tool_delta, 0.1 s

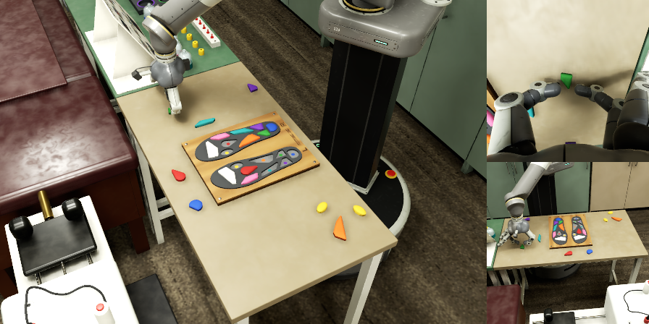R -225 956 1173, -2 100 6, -33 -6 94, 22, tips 0 -24 158, 30 122 160, 0 21 160, -30 124 157. Base. Camera 986, 0 72 69, 100 1 0

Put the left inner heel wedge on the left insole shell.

R501499506500499509499t500500500i500504496m500500500r500500500 B500500500
